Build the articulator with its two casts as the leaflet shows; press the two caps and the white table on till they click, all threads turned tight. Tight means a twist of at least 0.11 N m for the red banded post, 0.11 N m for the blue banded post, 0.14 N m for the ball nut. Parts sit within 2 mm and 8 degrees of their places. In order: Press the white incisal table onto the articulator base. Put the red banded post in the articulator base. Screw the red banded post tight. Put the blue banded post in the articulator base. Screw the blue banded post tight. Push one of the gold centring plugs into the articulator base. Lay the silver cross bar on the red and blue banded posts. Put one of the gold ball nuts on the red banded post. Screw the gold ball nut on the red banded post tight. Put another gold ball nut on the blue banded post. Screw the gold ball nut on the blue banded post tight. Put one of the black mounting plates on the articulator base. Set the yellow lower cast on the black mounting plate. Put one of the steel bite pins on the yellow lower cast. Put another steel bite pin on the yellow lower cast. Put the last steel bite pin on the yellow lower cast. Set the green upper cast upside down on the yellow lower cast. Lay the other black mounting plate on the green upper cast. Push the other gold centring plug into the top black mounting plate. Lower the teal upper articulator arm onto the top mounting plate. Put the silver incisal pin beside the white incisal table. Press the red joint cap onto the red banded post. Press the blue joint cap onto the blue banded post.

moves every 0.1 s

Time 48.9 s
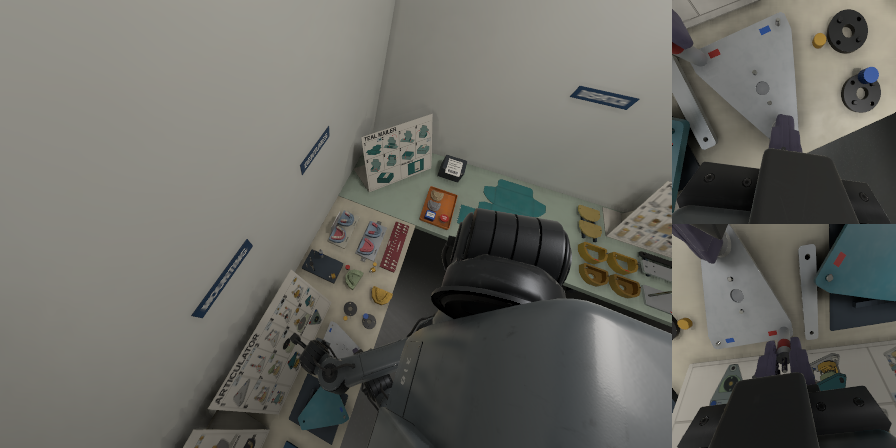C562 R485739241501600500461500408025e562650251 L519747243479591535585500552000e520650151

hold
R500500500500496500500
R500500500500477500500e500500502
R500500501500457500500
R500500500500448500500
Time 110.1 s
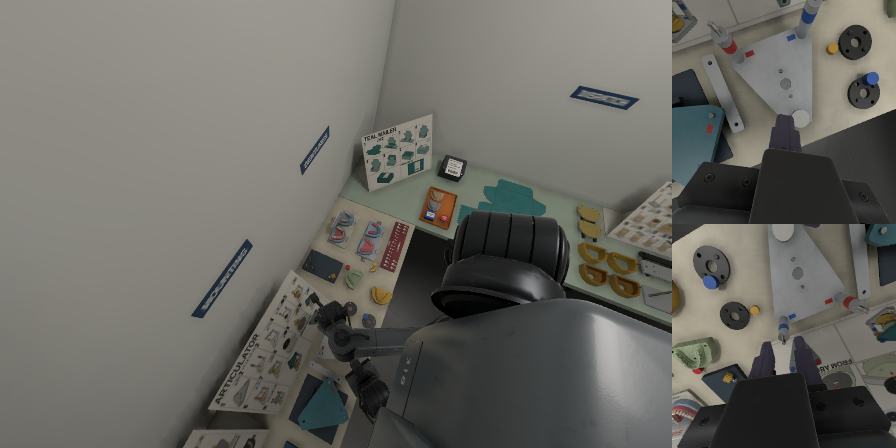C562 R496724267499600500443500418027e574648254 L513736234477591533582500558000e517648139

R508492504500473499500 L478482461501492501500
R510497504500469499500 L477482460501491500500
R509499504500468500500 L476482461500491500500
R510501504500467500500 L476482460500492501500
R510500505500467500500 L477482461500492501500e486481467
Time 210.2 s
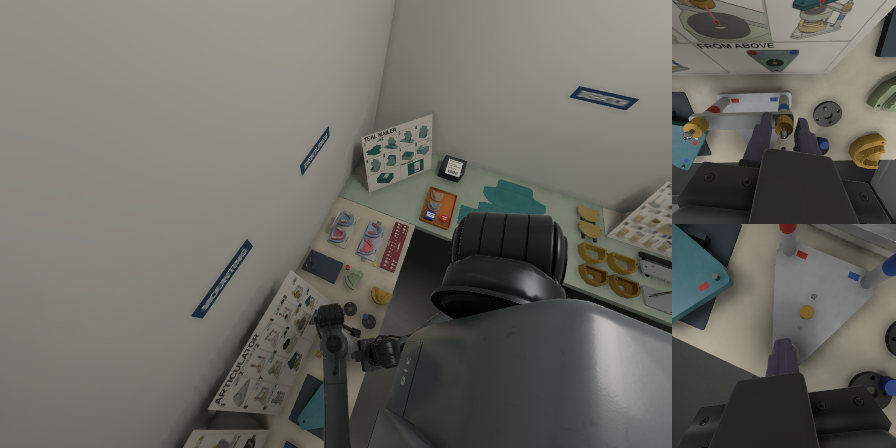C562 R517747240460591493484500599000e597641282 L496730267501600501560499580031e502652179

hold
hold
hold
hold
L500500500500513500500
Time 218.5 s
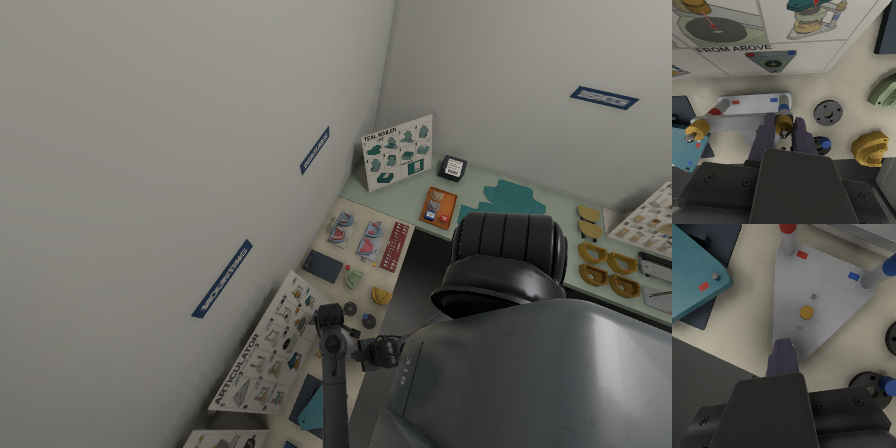C562 R517747240460591493484500599000e597641282 L496730267501600501563499578021e501652179

hold
L500500499500513500500
L500500499500535500500
L500500499500549500500
L500500499501553500500
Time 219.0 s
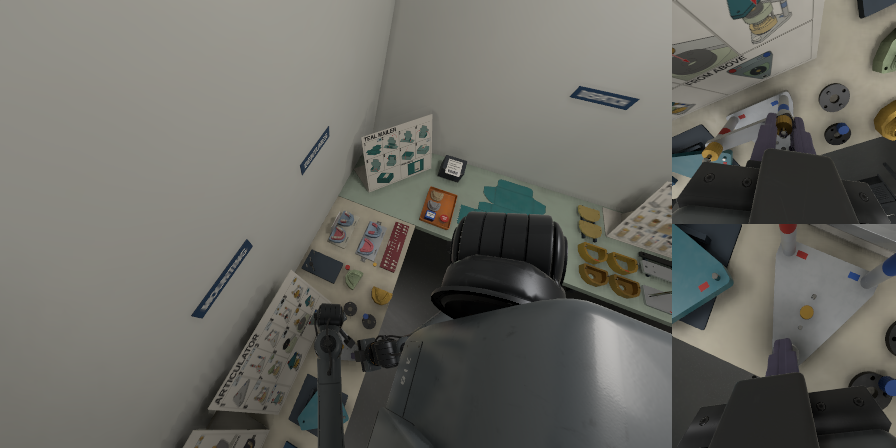C562 R517747240460591493484500599000e597641282 L496730267501600501590499543021e498652179

L500500499501555500500
L499500499500555501500
L499500499500554501500
L499500499501554501500
L499500500501555501500
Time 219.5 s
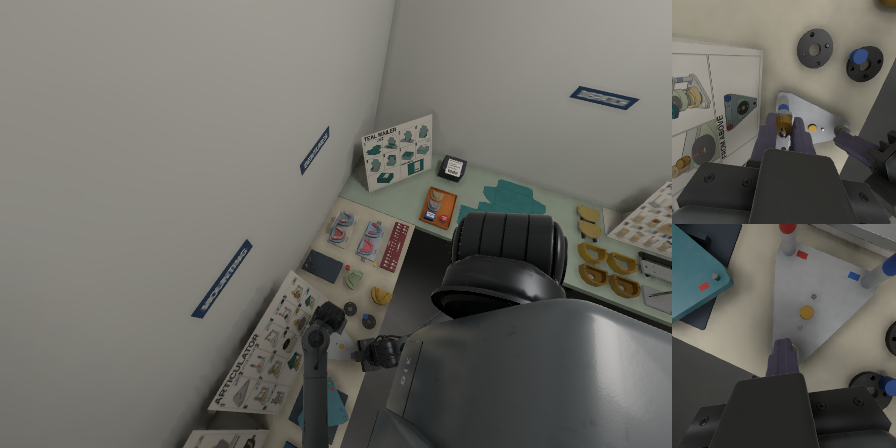C562 R517747240460591493484500599000e597641282 L496730267501600501582500443021e489651182

L499500500500555501500
L498500500500554501500
L498500500501554501500
L498500500501554500500
L498500500501554500500
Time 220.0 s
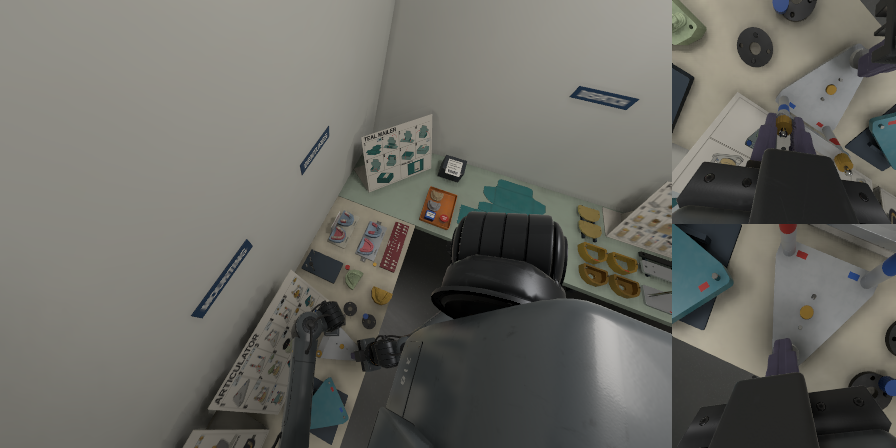C562 R515747241460591493485500599000e596641283 L495730268502600500491500400021e476645192

L498500500501554501500
L498499501501554501500
L498499501501554501500
L499499501501555500500
L499499501501555500500
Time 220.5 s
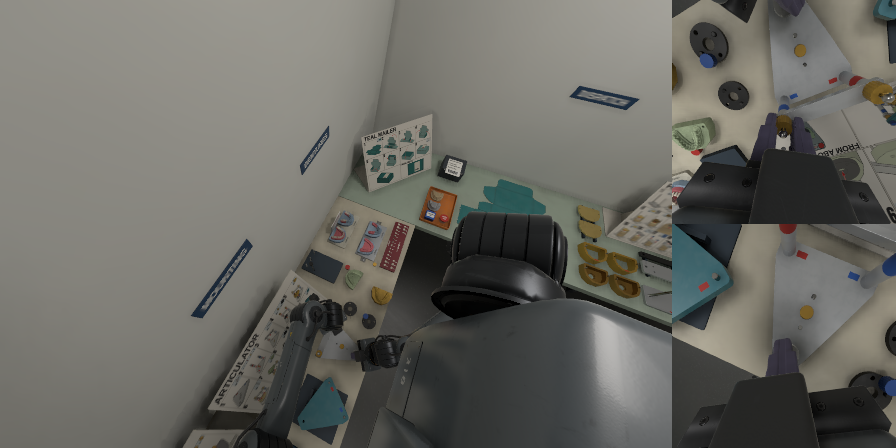C562 R515747241460591493485500599000e596641283 L495730268501600500410501457021e465637202

L499499501502554500500
L499499501502554500500
L499499501501555500500
L499499501501554501500
L500499501501554501500
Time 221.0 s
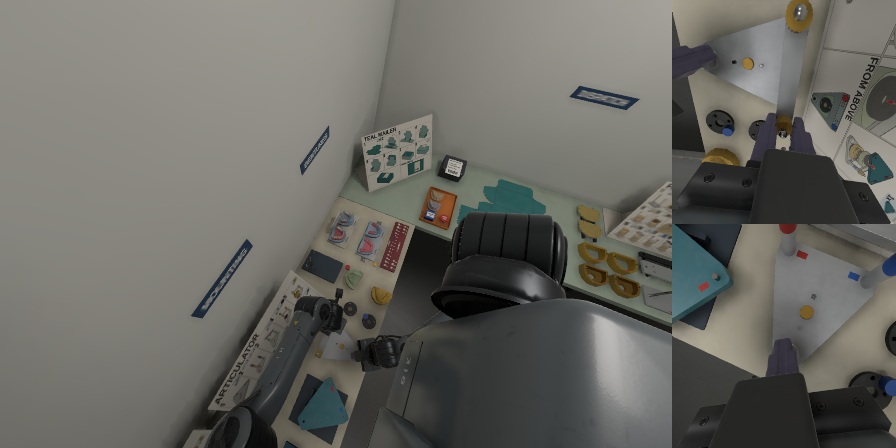C562 R517747240460591493484500599000e597641282 L496730267501600500417501556021e459627210

L500499501501555500500
L500499501501554500500
L500499501501554501500e498483515
L500499501501554501500
L500499501501542500500
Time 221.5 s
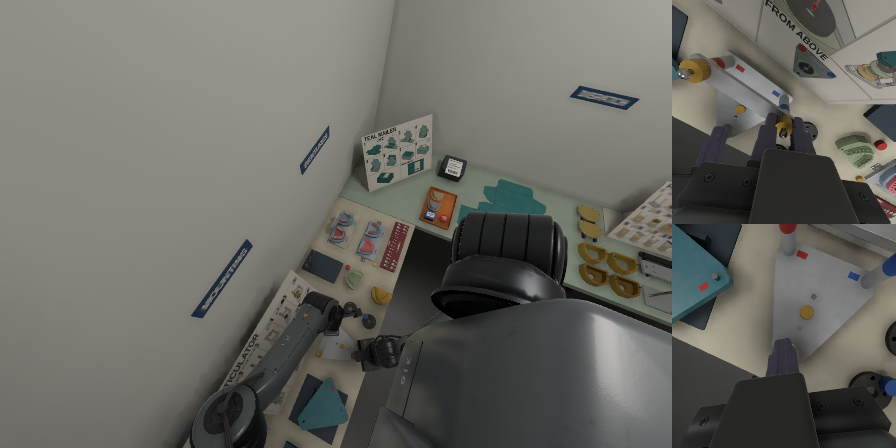C562 R517747240460591493484500599000e597641282 L496730267501600500507500600021e458617220

L500499500501520500500
hold
hold
hold
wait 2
L501500501
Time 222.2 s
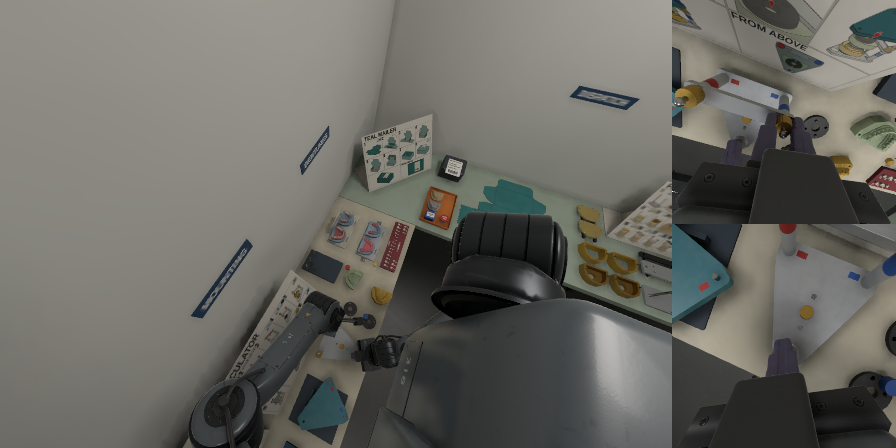C562 R517747240460591493484500599000e597641282 L496730267501600500525499597021e458615221

hold
hold
hold
L501499500501500500510
hold
hold
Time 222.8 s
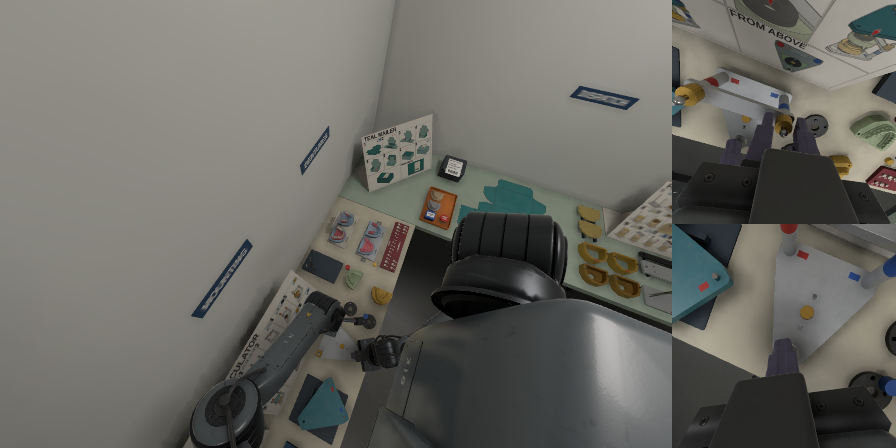C562 R517747240460591493484500599000e597641282 L496730267501600501525499597031e458615221

L499500500
L499500500500487500500
L499500500500465499500
L500501499499451499500
L500501498499447500500
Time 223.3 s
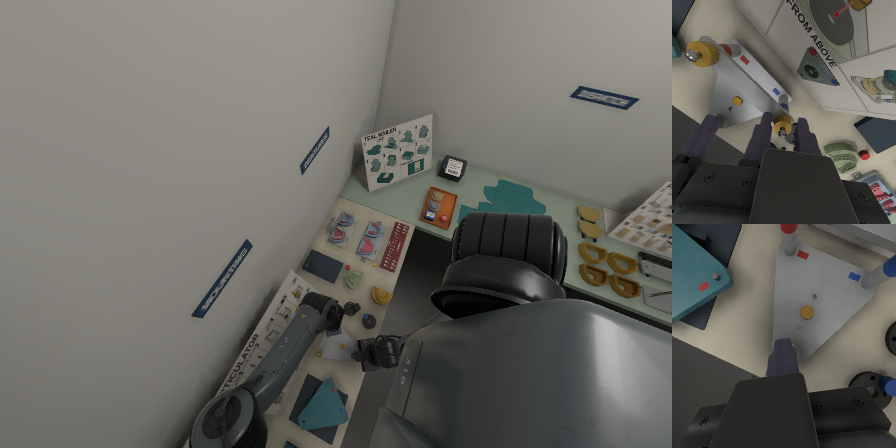C562 R517747240460591493484500599000e597641282 L496730267501600501469500595031e458619217

L500500499499446500500
L499500499500446500500
L500501500500446500500e506520481
L500501499500447500500
L500500499499447500500
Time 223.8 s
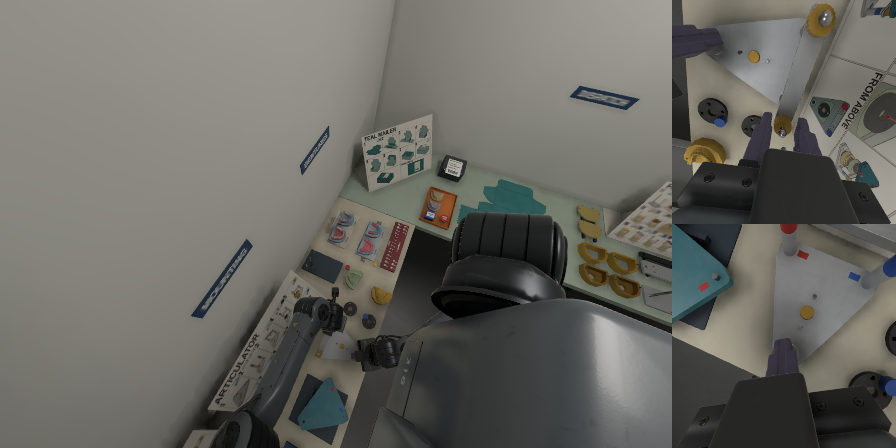C562 R517747240460591493484500599000e597641282 L496730267501600501402501522031e461630208

L500500500499446499500
L500501500500446500500
L500501499500446500500
L501500500500446500500e517518482
L500500500499447500500
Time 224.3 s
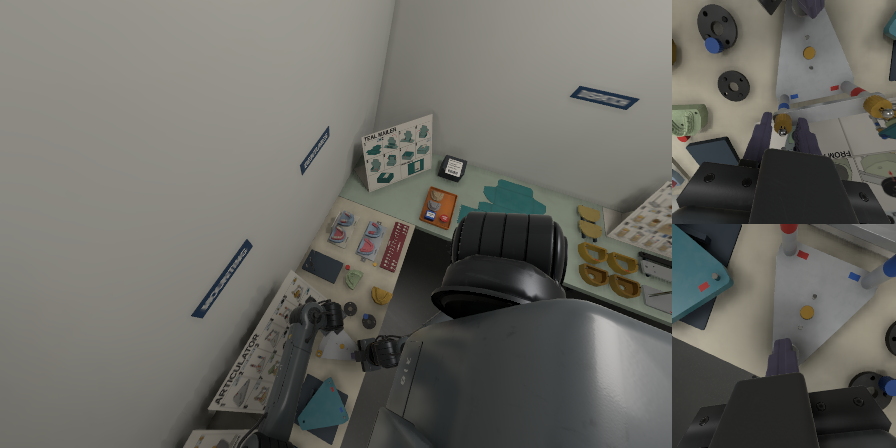C562 R517747240460591493484500599000e597641282 L496730267501600501432501427031e468639199

L500500500499447500500
L499500500500446500500
L500501499500446500500
L500500499500447500500
L500500500500447500500
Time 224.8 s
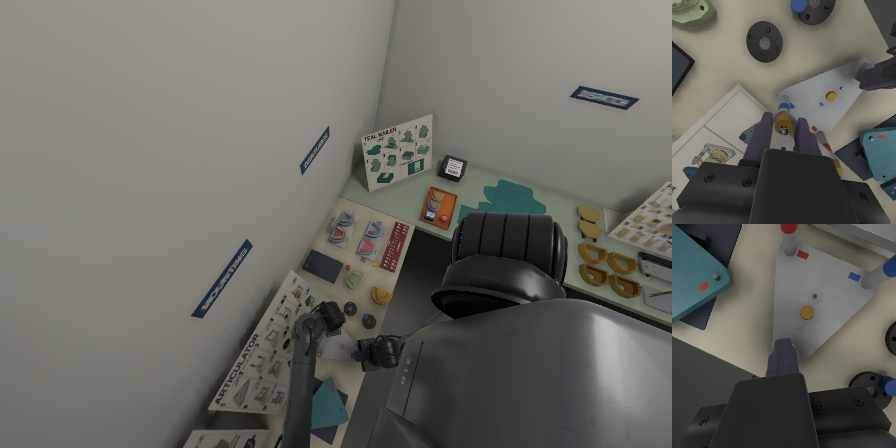C562 R517747240460591493484500599000e597641282 L496730267501600501529501404031e479647189

L500500500499446500500
L500500500499459500500
L500500500500482500500
L500500499500496501500
L500500500
